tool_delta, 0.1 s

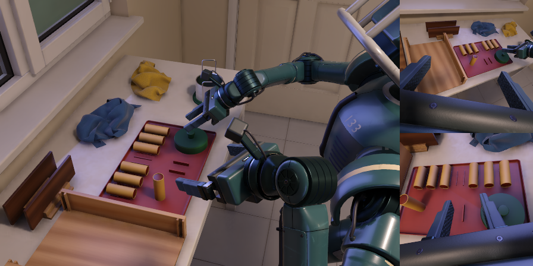R -28 720 954, -75 66 5, 6 0 100, 44. L 18 481 511, -57 50 65, 74 -4 67, 110. Base. Camera 1669, 0 62 78, 100 0 0

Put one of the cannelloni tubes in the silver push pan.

R502448510499501500500 L500500500 B500500500
